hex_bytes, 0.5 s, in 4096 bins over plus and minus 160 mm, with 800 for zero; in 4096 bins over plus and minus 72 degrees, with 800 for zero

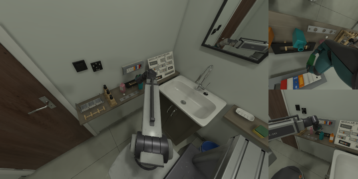R 40 595 744, -30 28 91, -46 80 -39, 20, tips 15 18 122, 15 72 123, 7 32 69, -8 29 65, -17 31 56. Base. Camera 770, 0 72 69, 100 0 0

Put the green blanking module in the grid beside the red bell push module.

94257C966916817609F32800800800800800800800800800800800800800800800800800800
